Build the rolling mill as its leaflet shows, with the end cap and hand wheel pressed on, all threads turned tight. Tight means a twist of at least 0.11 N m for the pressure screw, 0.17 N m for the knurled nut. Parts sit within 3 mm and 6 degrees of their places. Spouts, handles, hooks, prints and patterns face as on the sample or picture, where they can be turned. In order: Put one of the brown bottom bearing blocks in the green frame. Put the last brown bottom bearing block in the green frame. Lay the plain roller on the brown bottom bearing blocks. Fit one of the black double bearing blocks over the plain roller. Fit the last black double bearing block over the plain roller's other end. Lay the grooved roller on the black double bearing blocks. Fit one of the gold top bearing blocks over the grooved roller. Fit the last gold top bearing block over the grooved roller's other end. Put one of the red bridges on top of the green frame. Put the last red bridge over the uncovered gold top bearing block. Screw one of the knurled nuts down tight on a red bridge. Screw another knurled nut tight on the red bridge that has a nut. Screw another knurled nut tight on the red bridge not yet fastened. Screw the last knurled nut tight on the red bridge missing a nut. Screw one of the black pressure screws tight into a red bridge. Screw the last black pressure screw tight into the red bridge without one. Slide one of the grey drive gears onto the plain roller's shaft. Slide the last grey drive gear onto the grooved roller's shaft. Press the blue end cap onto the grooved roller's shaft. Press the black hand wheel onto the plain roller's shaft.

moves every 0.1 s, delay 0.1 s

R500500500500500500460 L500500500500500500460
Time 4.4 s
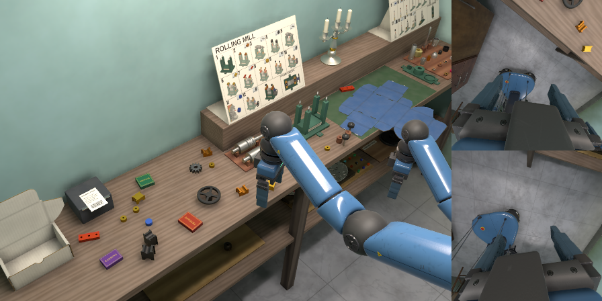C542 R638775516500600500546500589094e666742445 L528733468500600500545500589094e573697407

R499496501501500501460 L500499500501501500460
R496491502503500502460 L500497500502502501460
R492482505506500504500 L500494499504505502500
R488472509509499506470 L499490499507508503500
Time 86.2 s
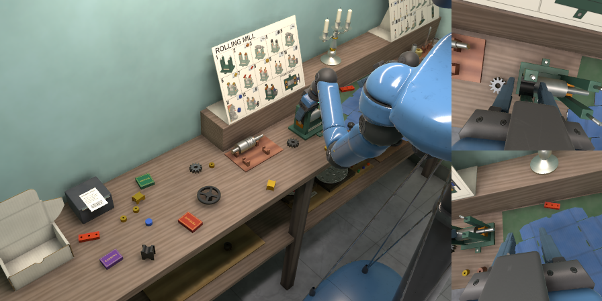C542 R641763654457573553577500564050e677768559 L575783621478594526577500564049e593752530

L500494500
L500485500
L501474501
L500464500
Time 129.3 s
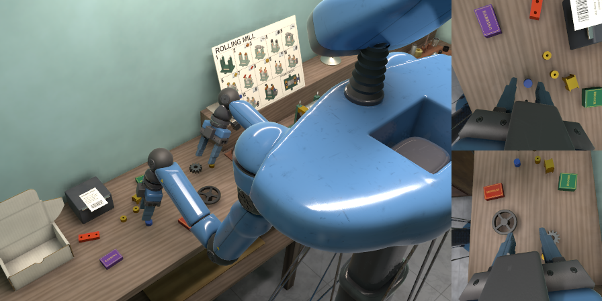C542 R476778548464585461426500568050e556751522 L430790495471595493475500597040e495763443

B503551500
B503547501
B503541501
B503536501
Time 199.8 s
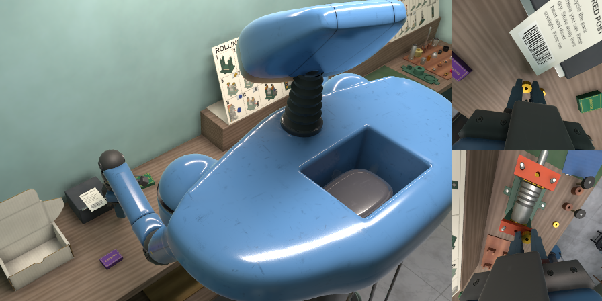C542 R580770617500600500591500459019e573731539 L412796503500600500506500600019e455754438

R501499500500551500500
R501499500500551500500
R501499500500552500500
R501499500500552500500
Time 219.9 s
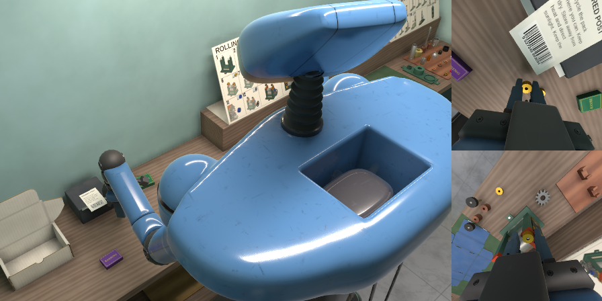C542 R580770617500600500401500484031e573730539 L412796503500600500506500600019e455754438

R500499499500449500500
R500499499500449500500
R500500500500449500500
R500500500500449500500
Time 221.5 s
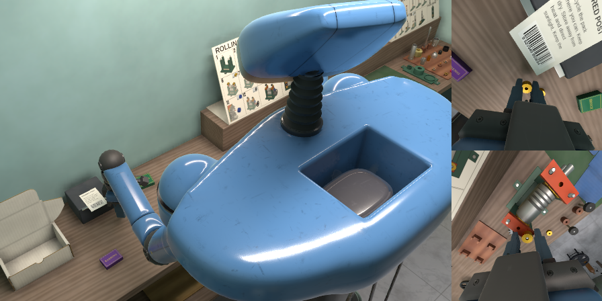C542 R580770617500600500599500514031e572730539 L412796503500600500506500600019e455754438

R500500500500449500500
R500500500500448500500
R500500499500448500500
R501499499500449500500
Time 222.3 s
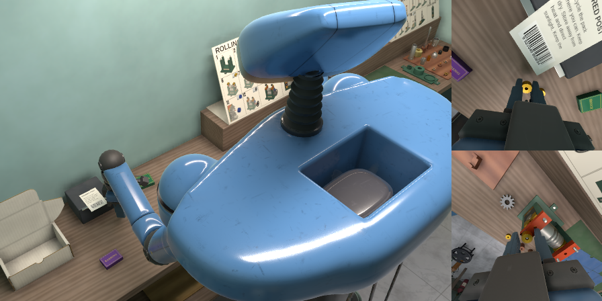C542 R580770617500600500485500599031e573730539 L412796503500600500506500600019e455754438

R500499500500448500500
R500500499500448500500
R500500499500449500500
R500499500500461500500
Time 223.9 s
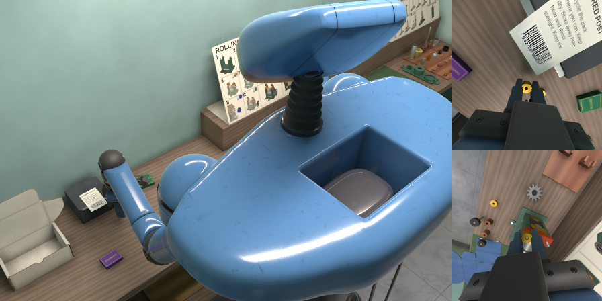C542 R580770617500600500404500527021e573730539 L412796503500600500506500600019e455754438

hold
hold
R499499500500511500500
R499499500500532500500
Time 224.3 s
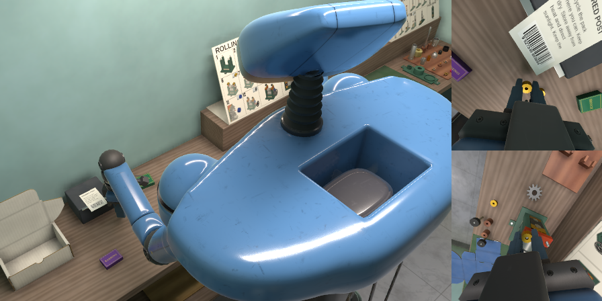C542 R580770617500600500404500527021e573731539 L412796503500600500506500600019e455754438

R499499500500546500500
R499499499500550500500
R499499499500550500500
R499499499500550500500
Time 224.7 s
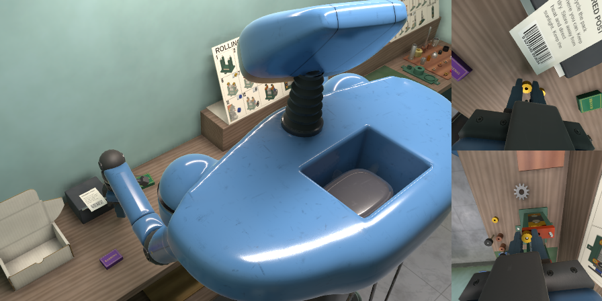C542 R580770617500600500436500577021e573730539 L412796503500600500506500600019e455754438

R500499499500550500500
R499499500500550500500
R499499500500550500500
R499499500500550500500
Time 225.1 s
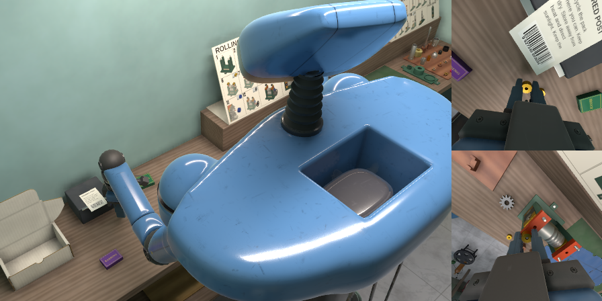C542 R580770617500600500508500600021e573730539 L412796503500600500506500600019e455754438

R499499500500551500500
R499499500500551500500
R499499500500550500500
R499499500500550500500
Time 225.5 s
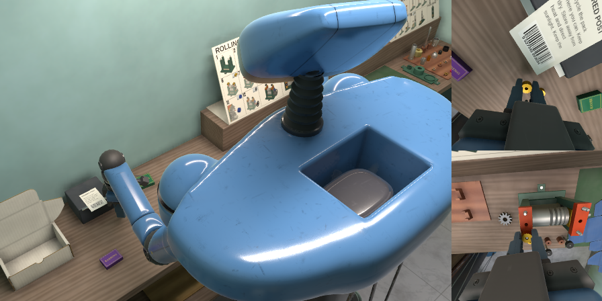C542 R580770617500600500576500565021e573730540 L412796503500600500506500600019e455754438

R499499500500550500500
R499499500500550500500
R499499500500551500500
R499499500500551500500
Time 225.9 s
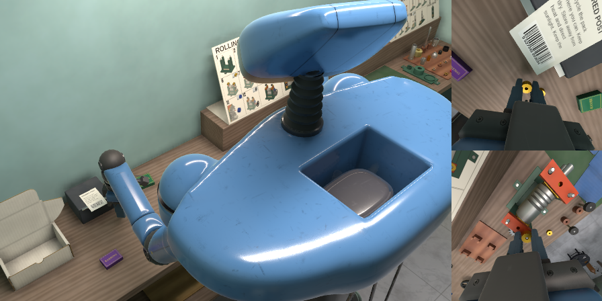C542 R580770617500600500600500494021e573730540 L412796503500600500506500600019e455754438

R499499499500550500500
R499499499500550500504
R500499500500539500504
R500499500500520500500
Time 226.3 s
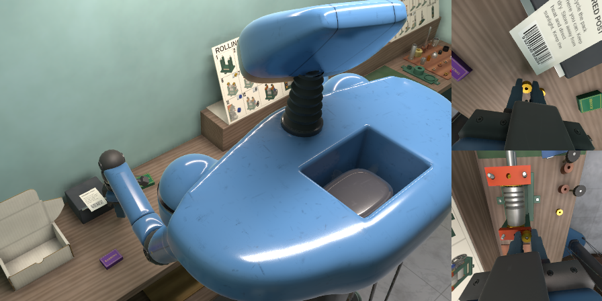C542 R580770616500600500568500427020e573730539 L412796503500600500506500600019e455754438

hold
hold
hold
hold
R500499500500515500500
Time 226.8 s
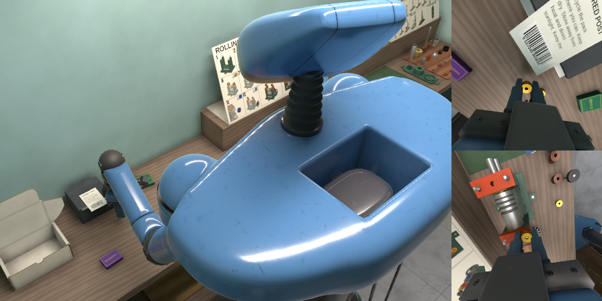C542 R579770617500600500555500416020e573730539 L412796503500600500506500600019e455754438

R500499500500527500500
R500499500500520500504
hold
hold
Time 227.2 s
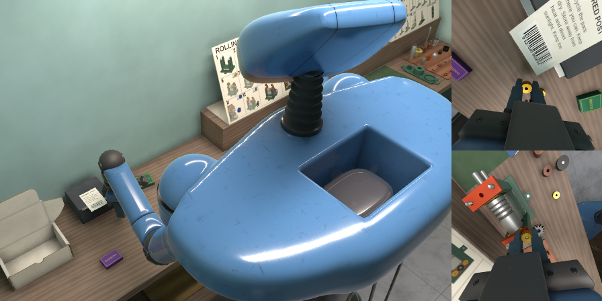C542 R580770617500600500531500405021e573730540 L412796503500600500506500600019e455754438

hold
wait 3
R500499500500500500521
hold
hold
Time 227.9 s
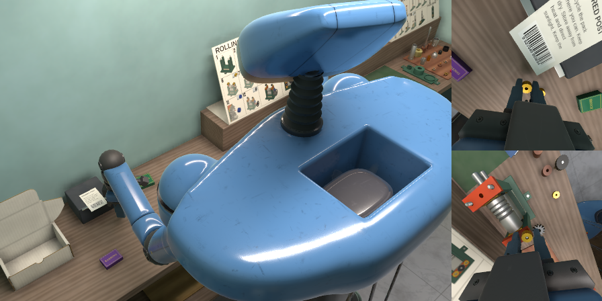C542 R580769617500600500531500405035e573730540 L412796503500600500506500600019e455754438

hold
R500499499501500500500 L500497498501500501500
R500496500 L499494495502500502500
R500490500503500500500 L498488489504500503500
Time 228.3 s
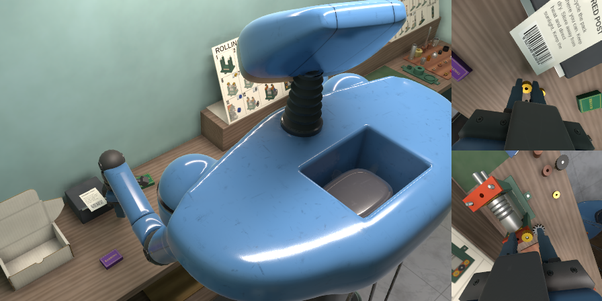C542 R579769617500600500531500405042e573730539 L412796503499600500506500600019e456754438

R498484499507499500500 L497480483507500506500
R493484497510497499500 L496473478510500508500
R486486493512494499500 L495469473511500510500
R478491487512490498500 L495468473511500510500
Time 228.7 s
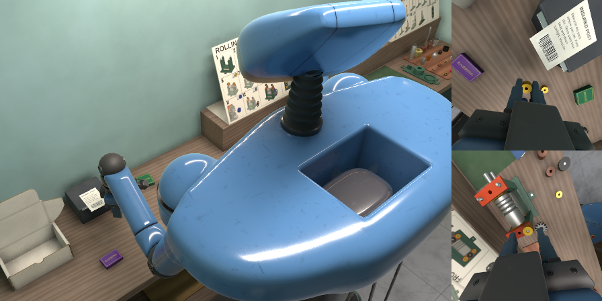C542 R578764617500600510533509406042e572734536 L411788496491599511506490599019e459759430

R470497483510487498500 L495471476510500508500
R464501480508485498500 L496478482507499506500
R461502478507483498500 L497486489505500505500
R459503476507482498500 L498492494503500503500
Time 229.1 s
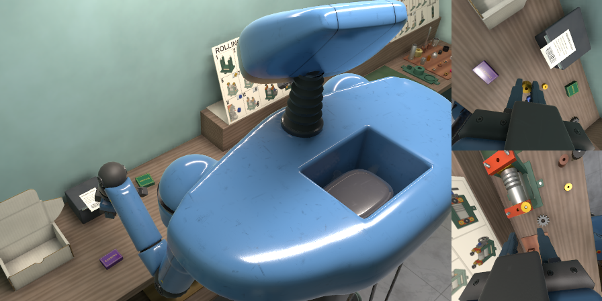C542 R565761609500597526551523417042e566746526 L409775486478594526508476597019e464764419

R459503475506482498500
R458503474504482497500
R458503474504482497500
R457503474503482498500
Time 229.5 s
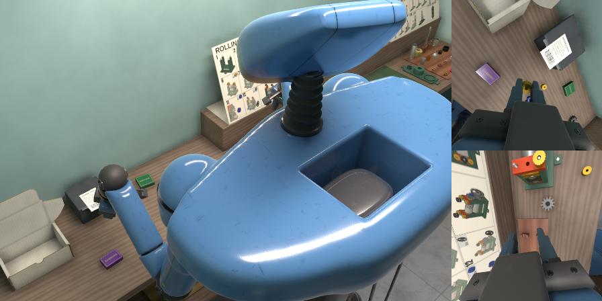C542 R547763598495594534572527437042e559754514 L408773484476593528509473596019e465764418

R457503473503482498500
R457502473502482498500
R457502473502482498500
R456503472501481498500
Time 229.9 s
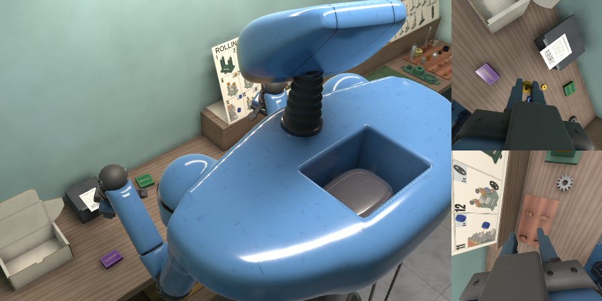C542 R528764586489592536588526461042e553759505 L408773484476593528509473596019e465764418

R456503472501481498500
R457503472501482498500
R457503472501482498500
R457503472500481498500
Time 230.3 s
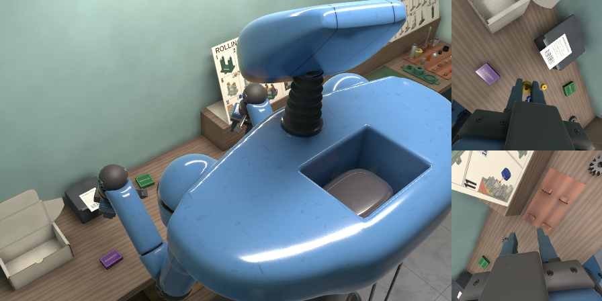C542 R508765574482592534596523488042e548761498 L408773484476593528509473596019e465764418

R457503472500481497500
R457503472500481497500
R457503471500481497500
R458503471500482497500
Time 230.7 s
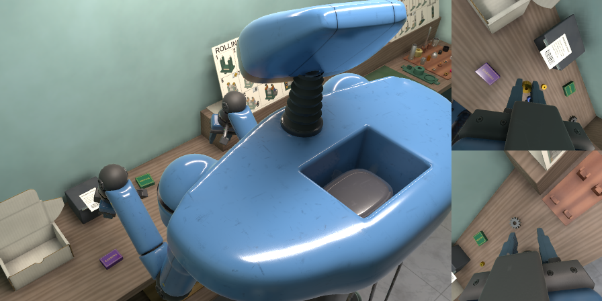C542 R489767561477593529597519517042e542761495 L408773484476593528509473596019e465764418

R458503472499482497500
R459503472499482496500
R459503472499482496500
R459503472499482495500
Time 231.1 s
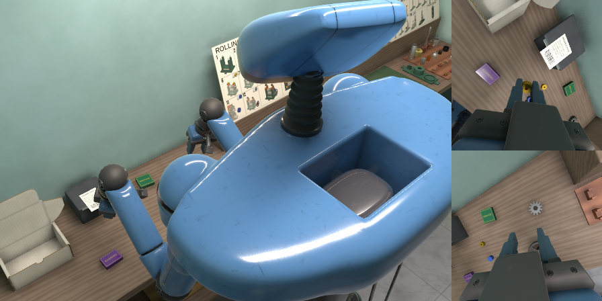C542 R470769548476595522589513543042e534758493 L408773484476593528509473596019e465764418

R460502472499482495500
R461503472498482495500
R462503473498482494500
R464502474498483493500
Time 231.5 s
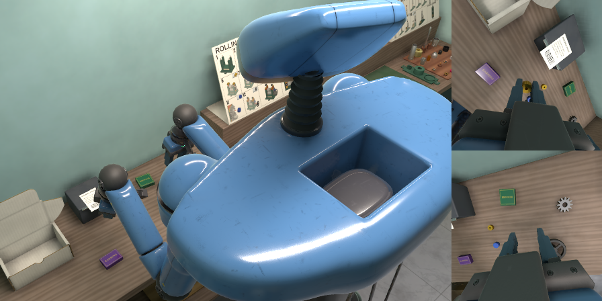C542 R452770536479597513575507566042e523754492 L408773484476593528509473596019e465764418

R465502475498484492500
R466503475497484491500
R468502476496484491500
R471501478497486492500
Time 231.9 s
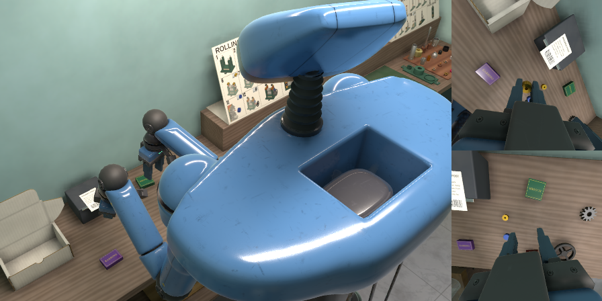C542 R436772524489599505556502583042e509744491 L408773484476593528509473596019e465764418

R473501480498487494500
R478501484498489496500
R484501489499493498500
R491500493500496500500
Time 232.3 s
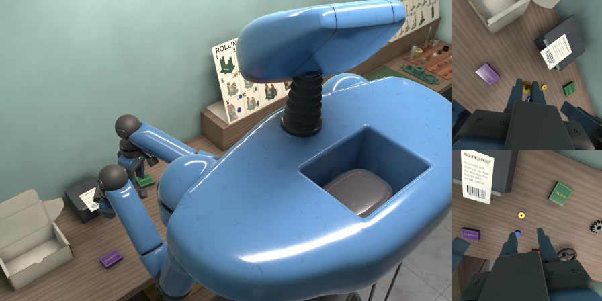C542 R424772516499600500538500592042e497733490 L408773484476593528509473596019e465764418

hold
R500500500
R500500500500500500500
R500500500
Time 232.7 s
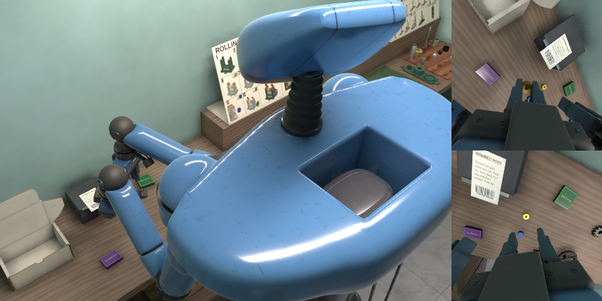C542 R421773514500600500535500594042e496731489 L408773484476593528509473596019e465764418

hold
R500502500 L500502499
R500508500e500509500 L500508499e500509500
R501516500e500518500 L501516500e500518501
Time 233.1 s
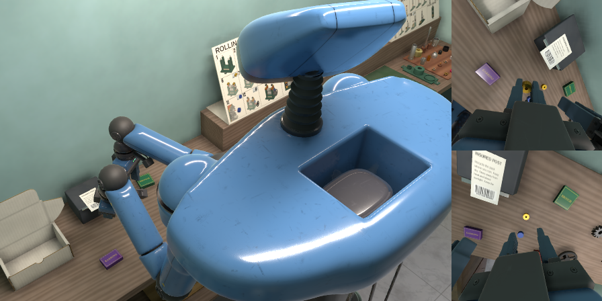C542 R421773514500600500535500594042e496730489 L408774484476593528509473596019e465764418

R501522500e501522500 L500522500e500522500
R500525501e501522500 L500525501e501521498
R500525500e501521500 L500524500e502521498
R500520499e500520500 L500520499e500520500
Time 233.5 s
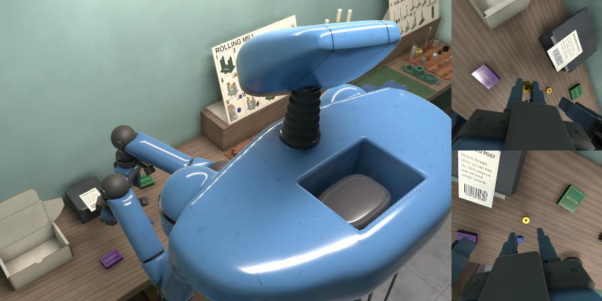C542 R421783514500600500535500594042e496739489 L408783484476593528509473596019e465773417

R500515499e499519500 L501515499e498519502
R500508500e499514501 L501508500e497515503
hold
hold
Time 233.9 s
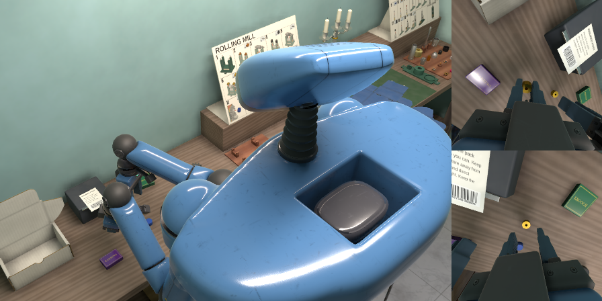C542 R421790514500600500535500594042e496747489 L408790484476593528509473596019e465781418

hold
hold
hold
R500503499
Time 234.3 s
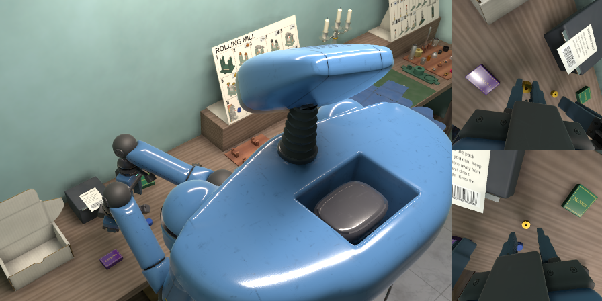C542 R421789514500600500535500594042e495747489 L408790484476593528509473596019e465781418

R500506499
R500508499
R500508498
R501508498
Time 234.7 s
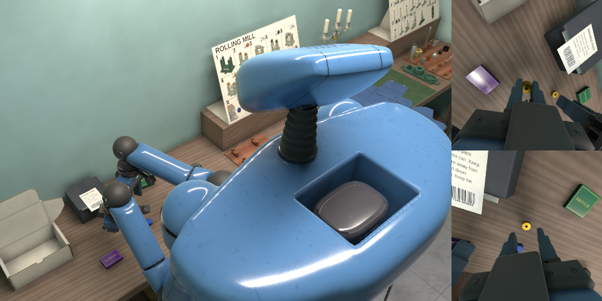C542 R421792514500600500535500594042e496748489 L408790484476593528509473596019e465781418

R501507499
hold
hold
hold
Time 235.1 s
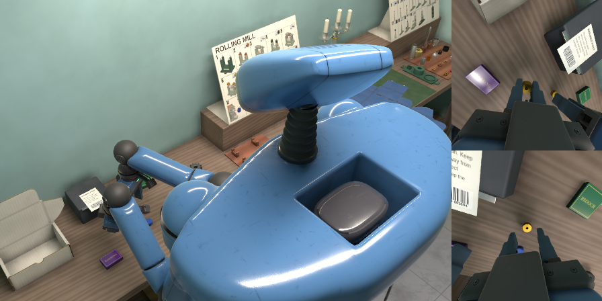C542 R421795513500600500535500594042e496749488 L408790484476593528509473596019e465781418

R499503500
R499507500
R499513500499500500500
R500517501
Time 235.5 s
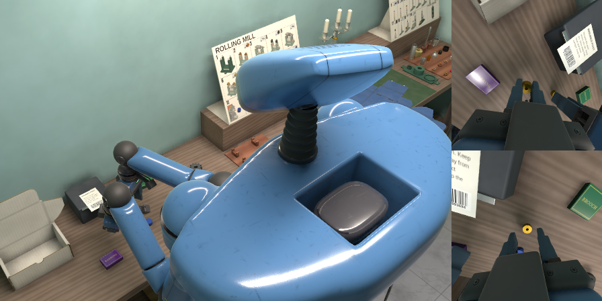C542 R421796513500600500535500594042e496749488 L408790484476593528509473596019e465781418

R500516501
R500514500
R500510500
R500505500
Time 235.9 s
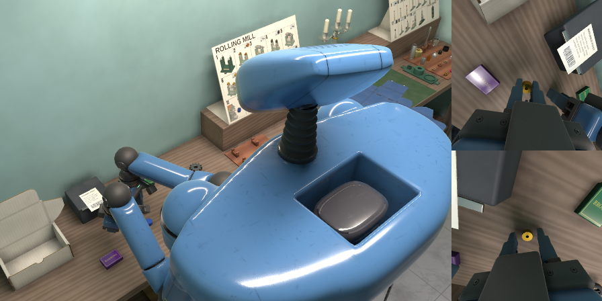C542 R421803514500600499535501594042e497749489 L408790484476593528509473596019e465781418

hold
R500500500
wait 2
R501499500500501500460
R501499500500501500460
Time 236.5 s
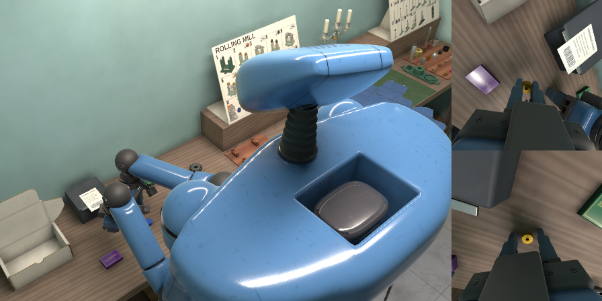C542 R421805514500600499535501594042e497749489 L408790484476593528509473596019e465781418

R500500500500500500460
R500500499500500500461
hold
R500500500
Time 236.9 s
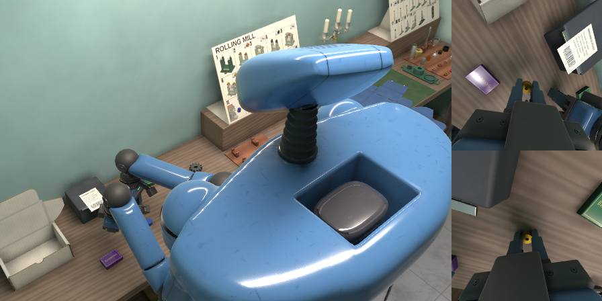C542 R421805514500600499536501593021e497749489 L408790484476593528509473596019e465781418

R500497500
R500493500
R504487502501500500500 L501498503
R510481505502500502500 L502496507
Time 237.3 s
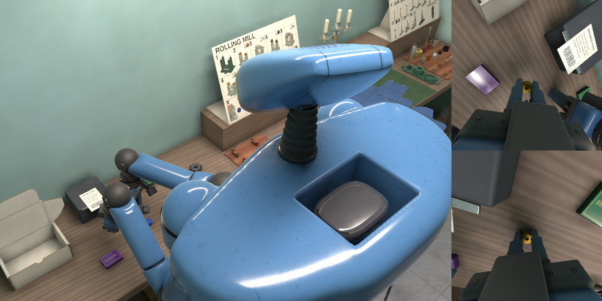C542 R421804514500600499536501593020e497749489 L408790484476593528509473596019e465781418

R519478509503500504500 L505492515501499499500
R530479514504500507500 L508487524502498498500
R539481518506500509500 L510483533502497498500
R545485521507500509500 L512480540503497498500
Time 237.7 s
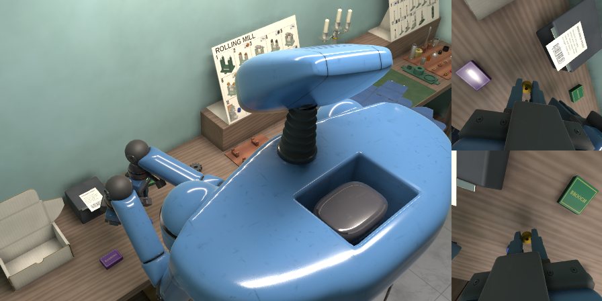C542 R429794517493600504536499593020e505758488 L410787491477593529507472596019e463780423

R547486522507500510500 L512477543504497498500
R547486522507500510500 L512477543504497497500
R545487521507500509500 L513478543504497497500
R541488519507500509500 L513477543503497496500
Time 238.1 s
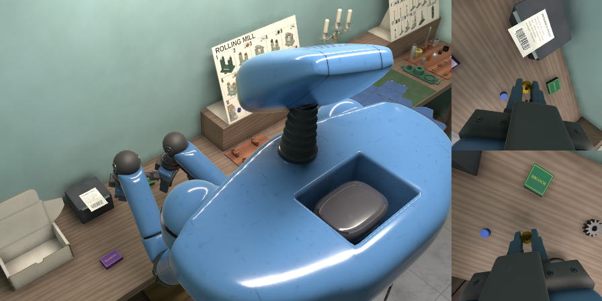C542 R449788527477596515536494593020e523772487 L415777509478592532501467595019e459773437

R532490516506500507500 L513477543501497496500
R521494511504500504500 L513478543500496495500
R512497506502500502500 L513478542499496495500
L513478542498497495500
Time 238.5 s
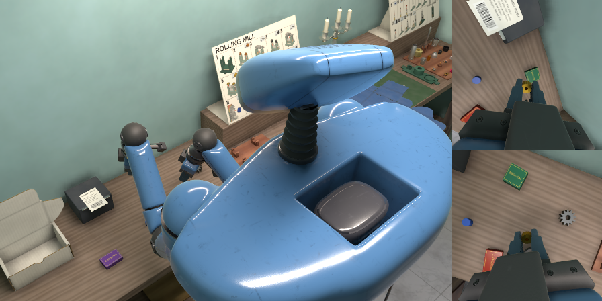C542 R463783534467592522537491593020e535778486 L421768529483593532494466594019e458762452

L512479539498497495500
L511482534498497495500
L508486525498498496500
L506490517499499498500
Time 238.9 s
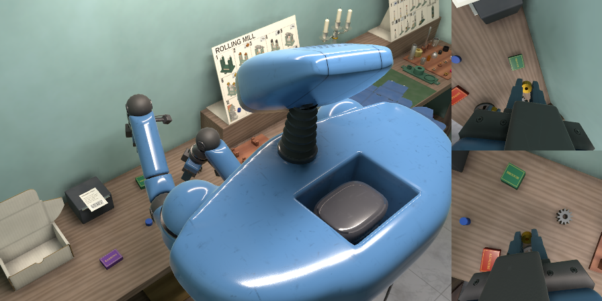C542 R464783534466591523537490592020e536779485 L426759546489595528486471595019e457746467

L503494509
L501497503
hold
hold
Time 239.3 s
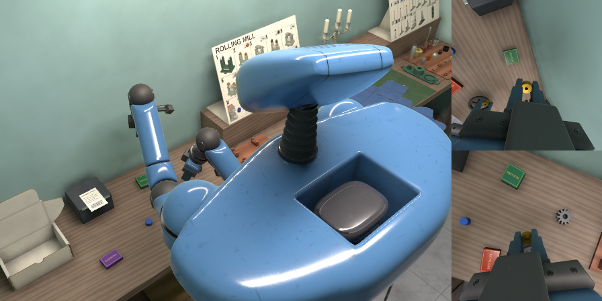C542 R464783534466591523537490592020e536779485 L428756551490596527485472595019e457740471

hold
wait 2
B499496500
B498491500
B497486500
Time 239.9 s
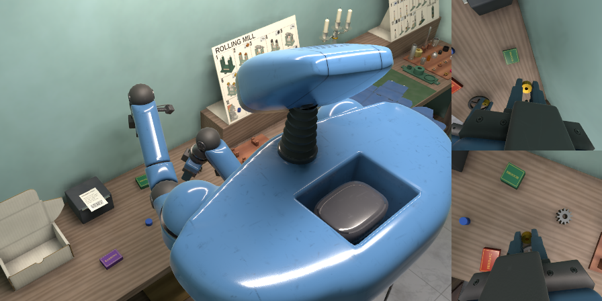C542 R465783534467591523537490592020e537779486 L428756551490596527485472595019e457741471

B496481500
B495476500
B495472500
B494468500
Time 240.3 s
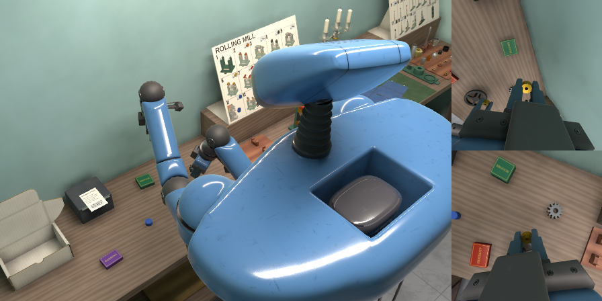C542 R473783539467591523537490592020e544779489 L437756556490596527485472595019e465741475

B493465500
B492461500
B491458500
B490454500
